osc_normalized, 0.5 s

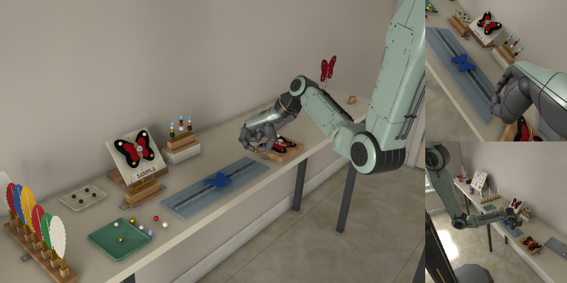R 524 -102 68, 1 1 -100, 92 39 1, 0, tips 22 43 128, 25 68 131, 8 53 81, -13 49 72. Base. Camera -185 848 694, 62 -65 -45, -71 -70 3

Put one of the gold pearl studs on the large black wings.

[-0.031, -0.683, -0.043, 0.005, 0.007, 0.046, 1.00, 0.000, 0.000, 0.000, 0.000, 0.000, 0.000, 0.000, 0.000, 0.000, 0.000, 0.000, 0.000, 0.000, 0.000, 0.000]
